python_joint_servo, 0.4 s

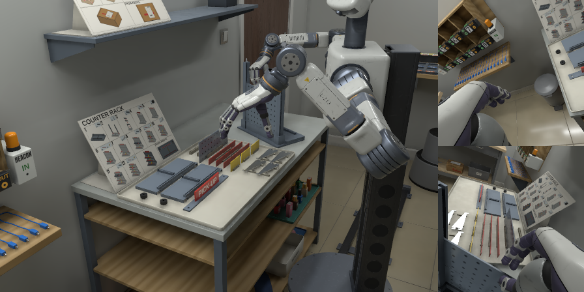R joints 63 98 -64 110 132 -64 -40, 397 -378 259, -15 25 -96, 67 73 9, 14, tips 15 32 124, 24 61 126, 7 62 125, -10 40 66, -21 39 59. L joints -35 73 79 111 87 -97 5, 363 532 383, 0 0 -100, -100 0 0, 96, tips 15 12 123, 21 -106 124, 4 -106 125, -13 -107 122, -28 -104 102. Torso joints 721. Base. Camera 252 1544 791, 17 -90 -40, -98 -17 -2
right.servo_j([1.106, 1.703, -1.118, 1.916, 2.296, -1.109, -0.692])
right.gripper.move(0.014)
right.move_thumb(0.015, 0.032, 0.124)
right.move_index(0.024, 0.061, 0.126)
right.move_middle(0.007, 0.062, 0.125)
right.move_ring(-0.010, 0.040, 0.066)
right.move_little(-0.021, 0.039, 0.059)
left.servo_j([-0.610, 1.282, 1.371, 1.945, 1.526, -1.698, 0.091])
left.gripper.move(0.096)
left.move_thumb(0.015, 0.012, 0.123)
left.move_index(0.021, -0.106, 0.124)
left.move_middle(0.004, -0.106, 0.125)
left.move_ring(-0.013, -0.107, 0.122)
left.move_little(-0.028, -0.104, 0.102)
torso.move(0.721)
base.move(0.000, 0.000, 0.000)

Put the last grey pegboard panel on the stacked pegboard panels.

right.servo_j([1.135, 1.642, -0.998, 2.037, 2.089, -1.092, -0.306])
right.gripper.move(0.015)
right.move_middle(0.007, 0.063, 0.125)
left.servo_j([-0.610, 1.282, 1.371, 1.944, 1.526, -1.698, 0.090])
